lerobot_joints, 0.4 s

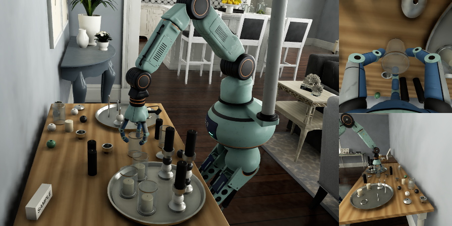R joints -20 36 103 -5 34 -42, 452 175 74, 0 0 -100, 41 91 0, 52, tips 0 -34 146, 30 17 146, -29 17 146. Torso joints 280. Base. Camera 602 1236 650, -24 -89 -39, -97 22 9
{"j1.pos": -20.3, "j2.pos": 36.1, "j3.pos": 103.0, "j4.pos": -5.0, "j5.pos": 34.0, "j6.pos": -41.5, "grip.pos": 36, "thumb_x.pos": 0.0, "thumb_y.pos": -33.8, "thumb_z.pos": 146.1, "index_x.pos": 29.6, "index_y.pos": 16.6, "index_z.pos": 146.1, "middle_x.pos": -29.4, "middle_y.pos": 16.8, "middle_z.pos": 146.0, "t1.pos": 279.9, "forward.pos": 0.0, "left.pos": 0.0, "turn_left.pos": 0.0}

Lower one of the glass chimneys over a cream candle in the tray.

{"j1.pos": -19.2, "j2.pos": 32.0, "j3.pos": 104.6, "j4.pos": -4.4, "j5.pos": 36.4, "j6.pos": -43.3, "grip.pos": 26, "thumb_x.pos": 0.0, "thumb_y.pos": -19.1, "thumb_z.pos": 141.3, "index_x.pos": 11.6, "index_y.pos": 6.8, "index_z.pos": 139.2, "middle_x.pos": -11.7, "middle_y.pos": 6.8, "middle_z.pos": 139.0, "t1.pos": 279.9, "forward.pos": 0.1, "left.pos": 0.2, "turn_left.pos": 0.0}
